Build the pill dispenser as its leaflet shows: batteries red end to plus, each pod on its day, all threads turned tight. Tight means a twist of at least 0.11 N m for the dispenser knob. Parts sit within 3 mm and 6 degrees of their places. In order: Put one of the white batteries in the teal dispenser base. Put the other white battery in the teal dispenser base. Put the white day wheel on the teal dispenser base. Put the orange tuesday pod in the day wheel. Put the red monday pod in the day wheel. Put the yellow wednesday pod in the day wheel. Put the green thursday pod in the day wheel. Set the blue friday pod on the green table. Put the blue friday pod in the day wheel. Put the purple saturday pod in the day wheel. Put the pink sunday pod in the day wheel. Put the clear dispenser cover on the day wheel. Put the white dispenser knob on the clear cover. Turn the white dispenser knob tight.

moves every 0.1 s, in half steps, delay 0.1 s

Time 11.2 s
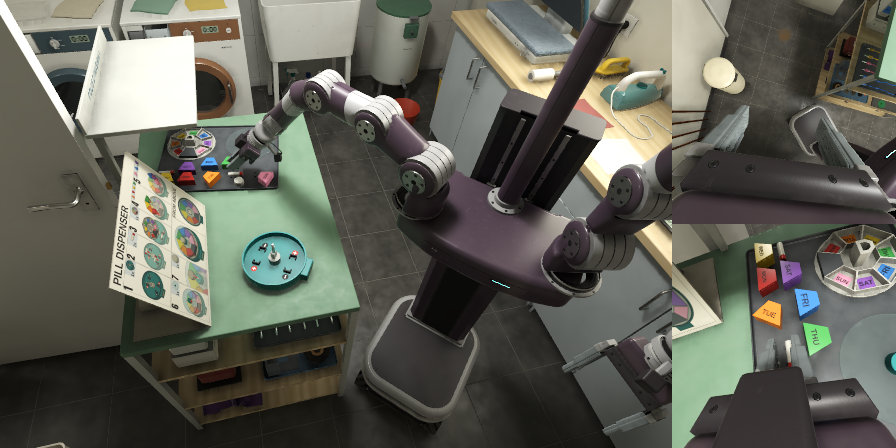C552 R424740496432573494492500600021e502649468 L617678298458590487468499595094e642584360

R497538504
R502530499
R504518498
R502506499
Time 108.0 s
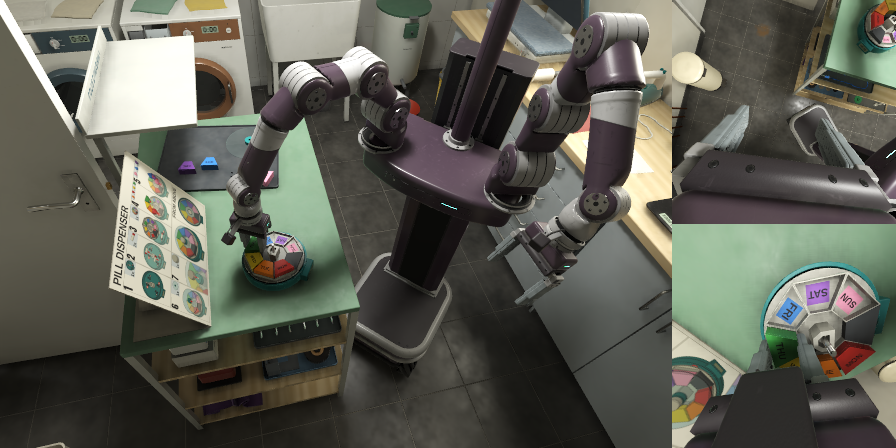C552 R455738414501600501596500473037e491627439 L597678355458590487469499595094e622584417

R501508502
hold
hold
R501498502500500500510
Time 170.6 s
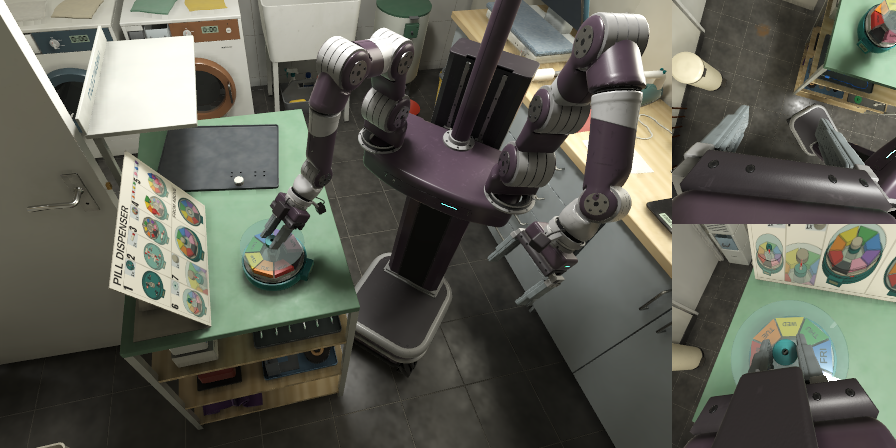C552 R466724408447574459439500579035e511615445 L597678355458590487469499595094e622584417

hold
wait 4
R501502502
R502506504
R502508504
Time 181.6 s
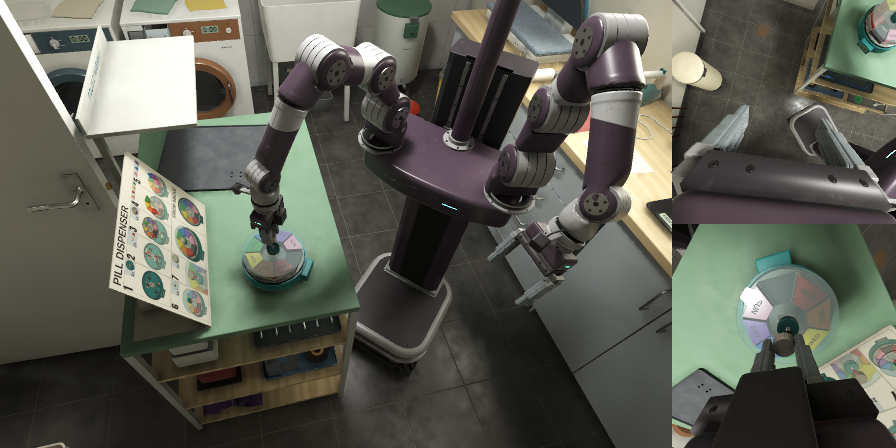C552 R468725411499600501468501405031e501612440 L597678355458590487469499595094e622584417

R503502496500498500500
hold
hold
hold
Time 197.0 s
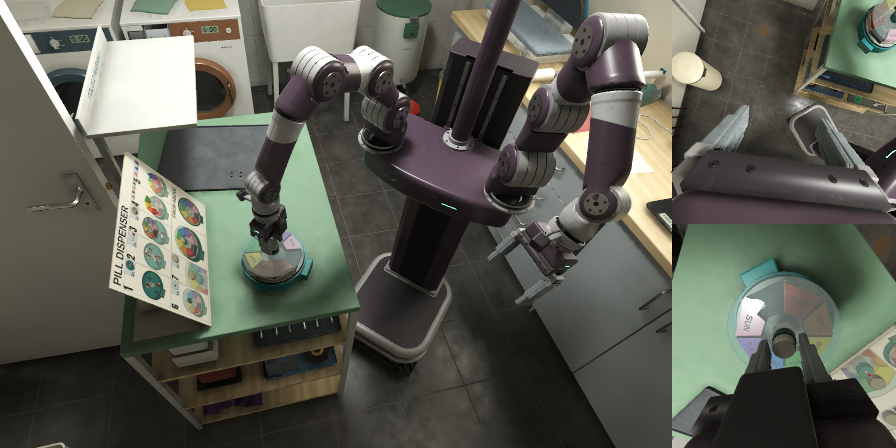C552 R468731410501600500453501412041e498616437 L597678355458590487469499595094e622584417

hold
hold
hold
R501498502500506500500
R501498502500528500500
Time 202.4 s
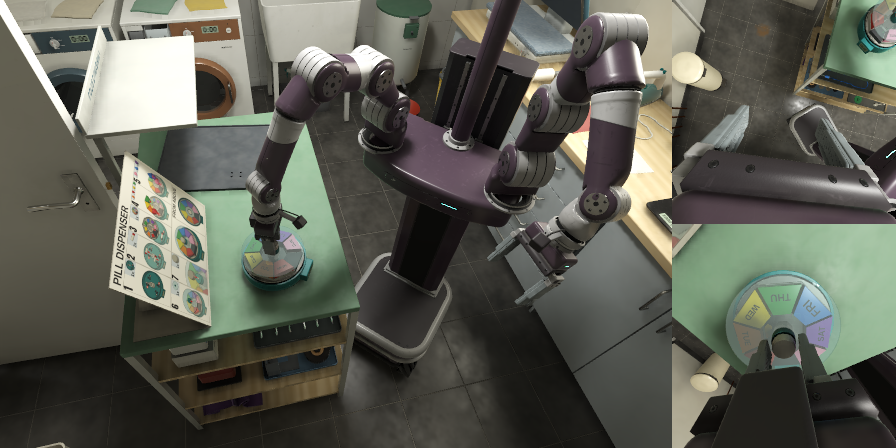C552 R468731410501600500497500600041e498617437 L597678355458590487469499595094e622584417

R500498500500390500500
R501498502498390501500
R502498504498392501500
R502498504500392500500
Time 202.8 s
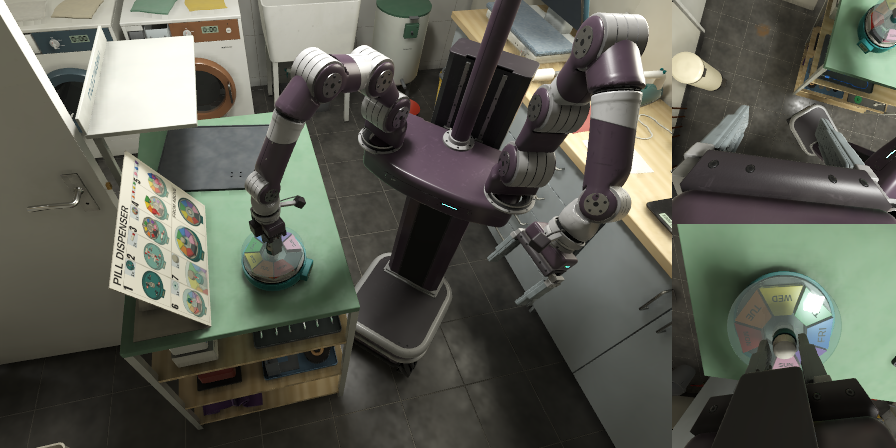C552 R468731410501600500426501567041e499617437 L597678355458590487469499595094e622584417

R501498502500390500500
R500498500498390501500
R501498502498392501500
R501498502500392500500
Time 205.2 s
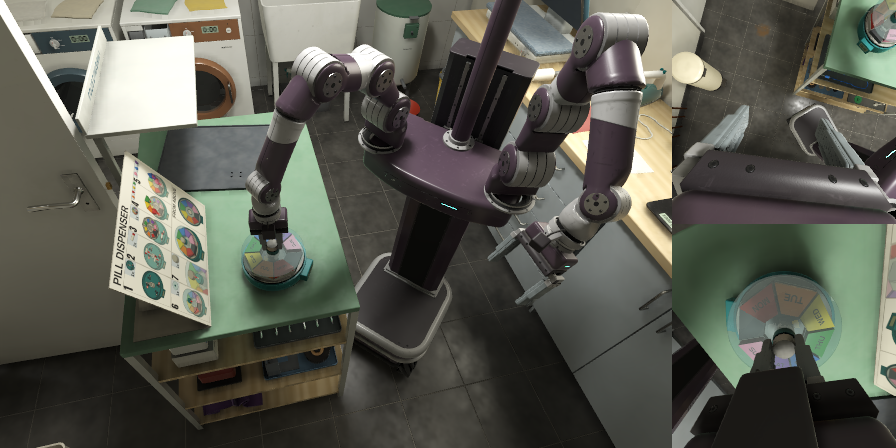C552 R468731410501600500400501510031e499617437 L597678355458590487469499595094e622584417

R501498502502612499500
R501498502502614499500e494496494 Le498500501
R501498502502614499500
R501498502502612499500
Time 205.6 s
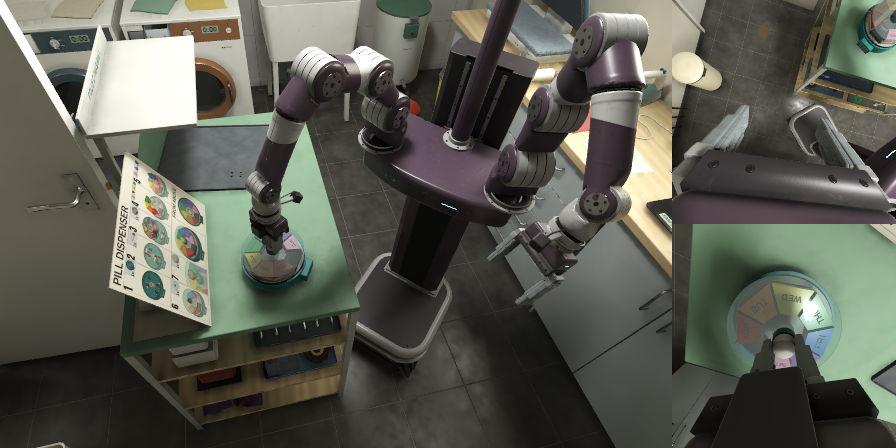C552 R468731410501600500432501573031e498617437 L597678355458590487469499595094e622584417

R501498502500612500500
R501498502500612500500
R501498502502612499500
R501498502502612499500
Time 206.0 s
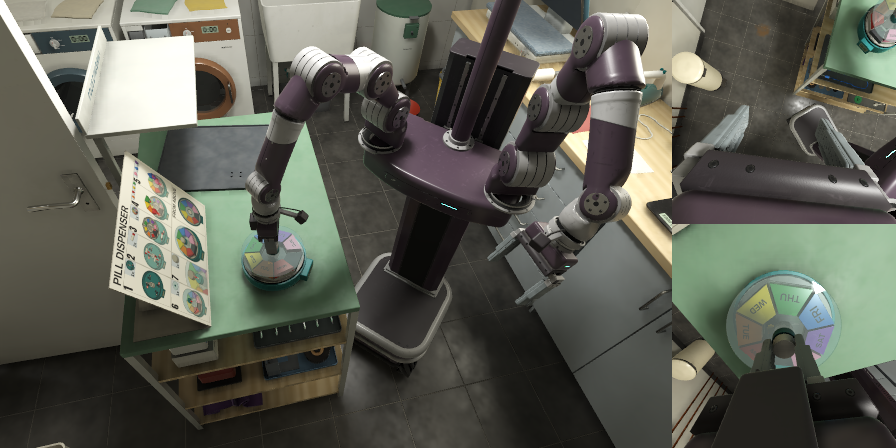C552 R468731410501600500506500600031e498616437 L597678355458590487469499595094e622584417

R501498502502614499500
R501498502502610499500
R501498502502594499500
R501498502502576499500
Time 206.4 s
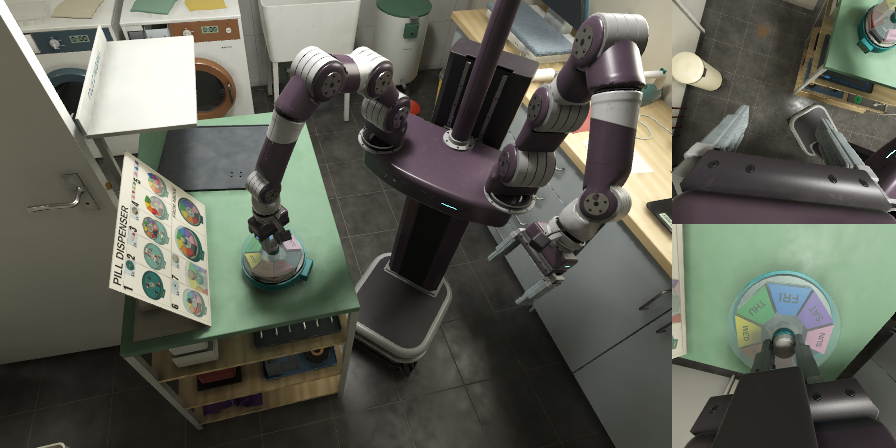C552 R468731410501600499576500565031e498616437 L597678355458590487469499595094e622584417

R501500502502558499500
R501500502502544499500
R501502502502540499500
R501504502502538499500
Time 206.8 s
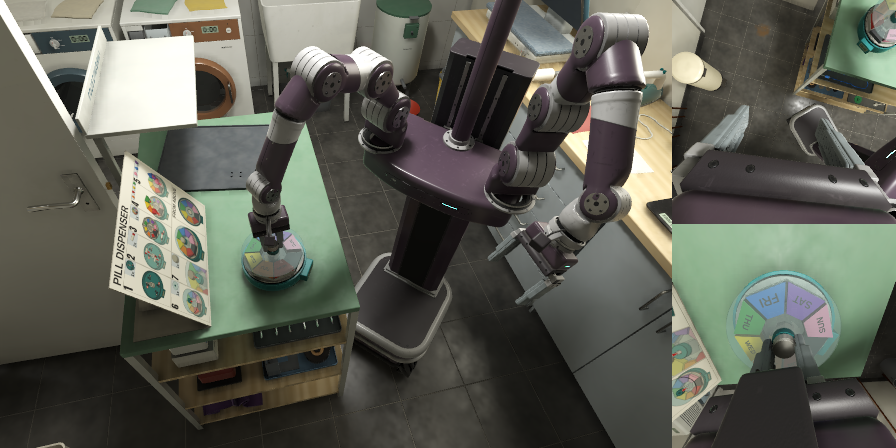C552 R468731410501600500595500530031e498616437 L597678355458590487469499595094e622584417

R501504502501538497500
R501504502501540497500
R501504502501540497500
R501504502500538500500
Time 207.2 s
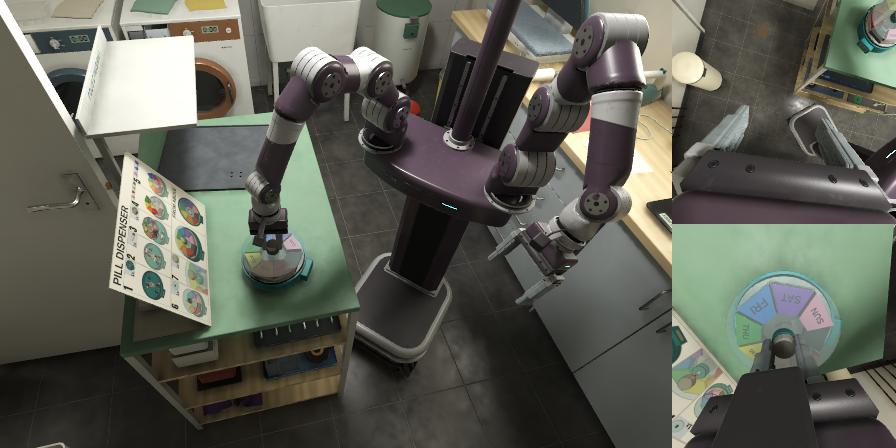C552 R468731410502600500600498500031e498617437 L597678355458590487469499595094e622584417

R501502502500524500500
R501502502500510500500
hold
hold
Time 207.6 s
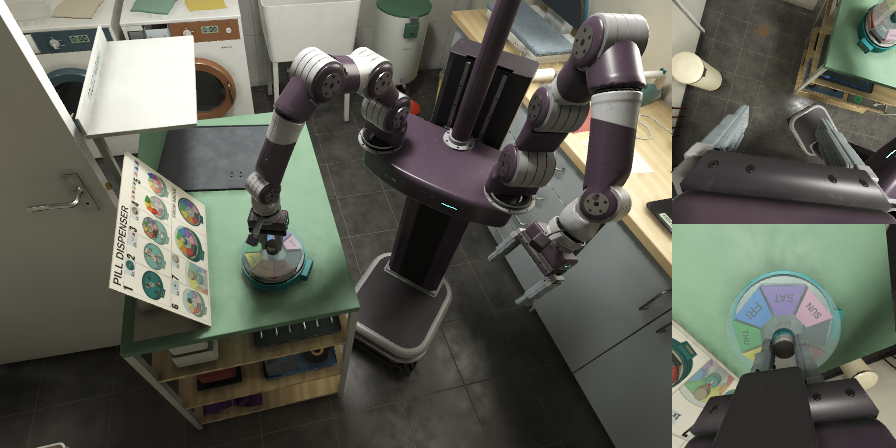C552 R468731409501600500600499490030e498617437 L597678355458590487469499595094e622584417

R501502502500502500530
hold
hold
hold
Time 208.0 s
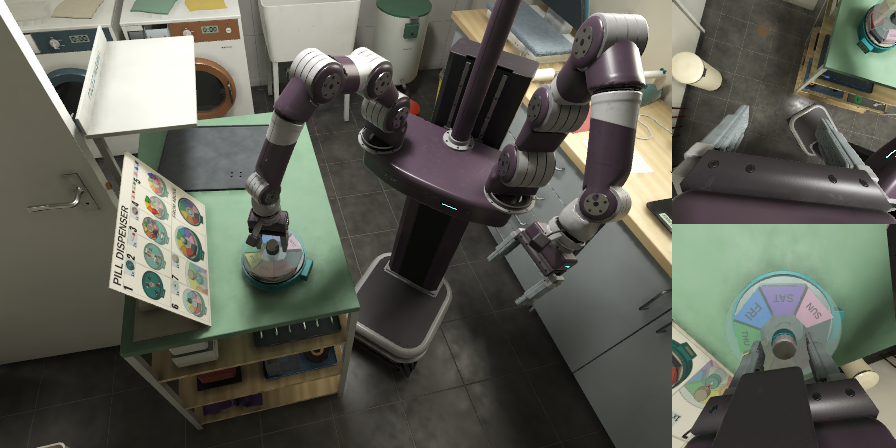C552 R468732409501600500599499489060e498617436 L597678355458590487469499595094e622584417

R502490504500500500534
R502478504
R505456504
R510430510
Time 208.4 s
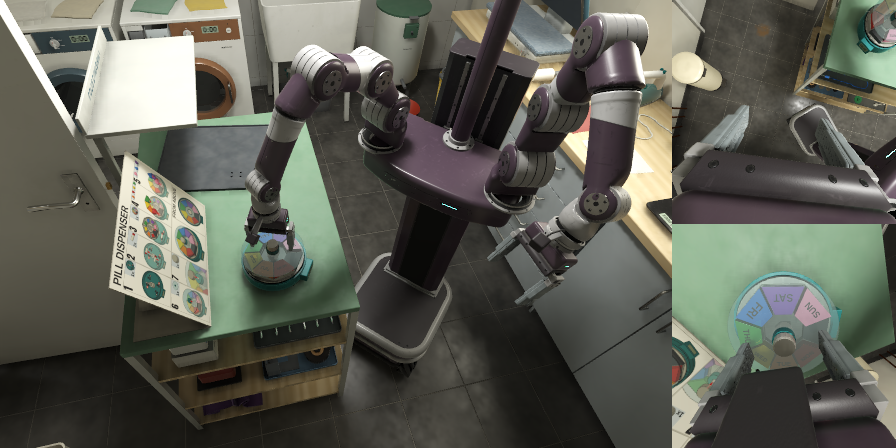C552 R468729410501600500599499489094e498616437 L597678355458590487469499595094e622584418

R524418523
R543420540
R557430553
R562440559
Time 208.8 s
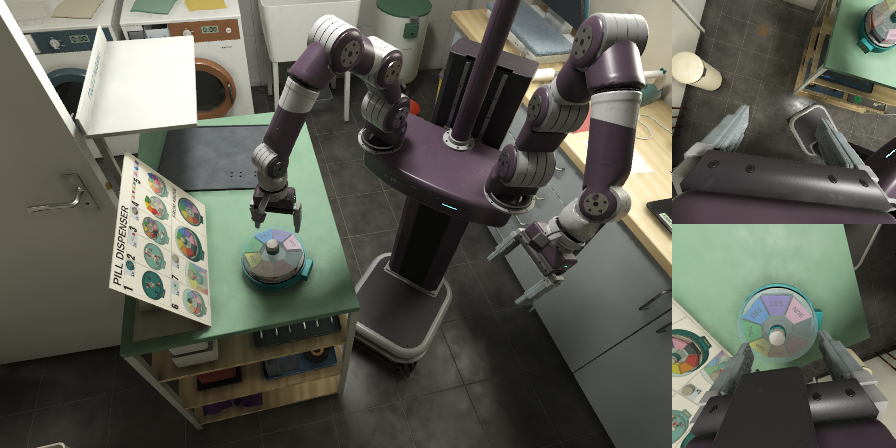C552 R476711417501600499599499489094e510601448 L597678355458590487469499595094e622584417

R555456554
R540472540
R523484521
R509494509
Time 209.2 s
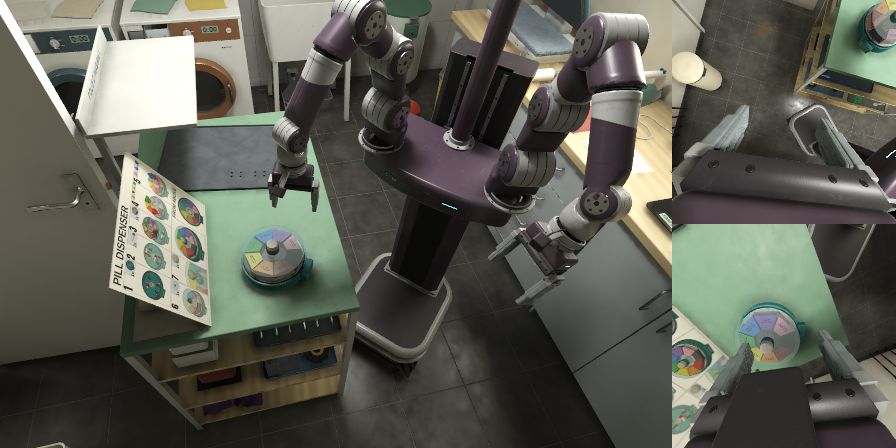C552 R485704425501600500599499489094e518594455 L597678355458590487469499595094e622584417

hold
R501500502
hold
hold
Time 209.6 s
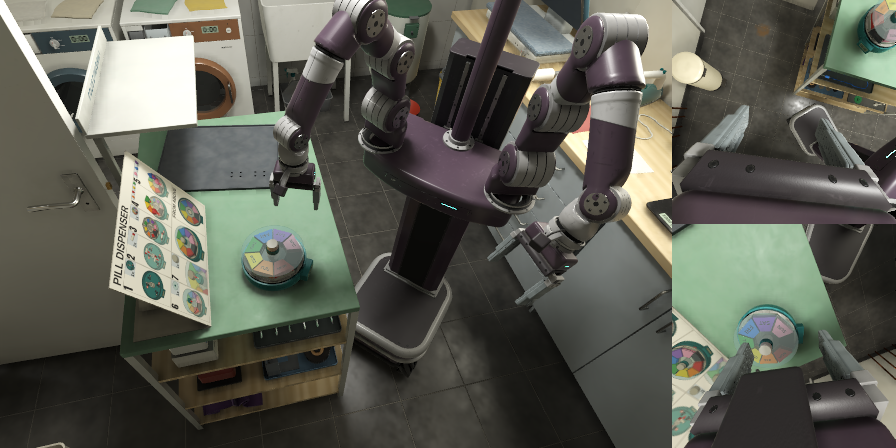C552 R485704425501600500599499489094e518594455 L597678355458590487469499595094e622584417

hold
hold
hold
hold
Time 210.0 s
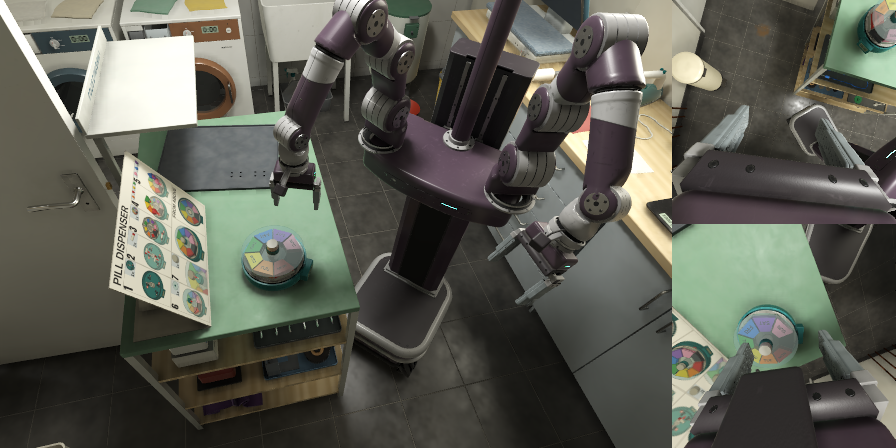C552 R485704425501600500599499489094e518594455 L597678355458590487469499595094e622584417

hold
hold
hold
hold
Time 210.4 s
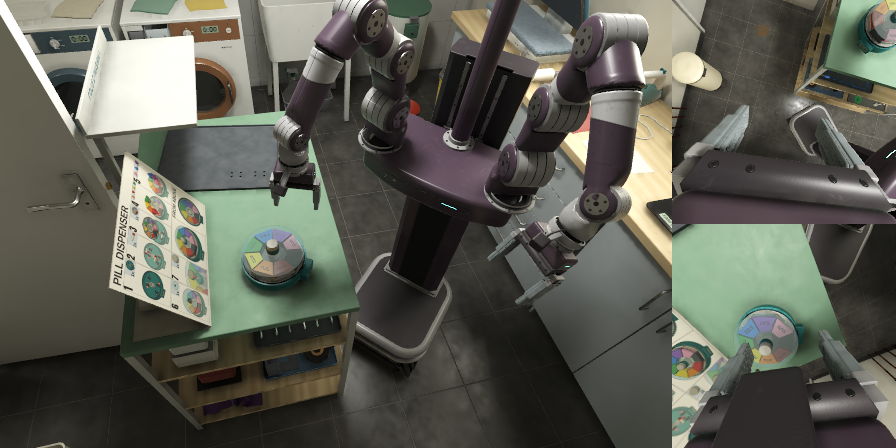C552 R485704425501600500599499489094e518594455 L597678355458590487469499595094e622584417

done
